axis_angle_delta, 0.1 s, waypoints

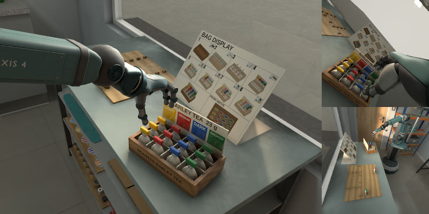R 404 -371 238, 11 -18 -98, 68 -70 21, 70, tips 15 4 125, 21 89 125, 4 90 126. Base. Camera -158 -341 642, 82 -6 -57, -4 -100 5

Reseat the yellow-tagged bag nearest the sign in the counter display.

done
